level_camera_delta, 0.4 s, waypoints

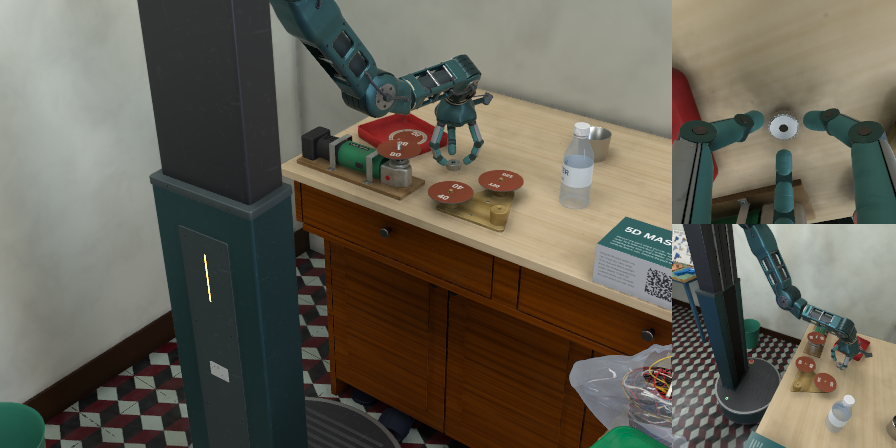R 240 981 1926, 0 100 1, 3 1 -100, 46, tips 0 -32 153, 27 16 152, -27 15 152. Base. Camera 1014, -2 51 86, 100 3 0

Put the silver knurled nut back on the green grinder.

R500517500500500500501i500500500m500500500 B500500500
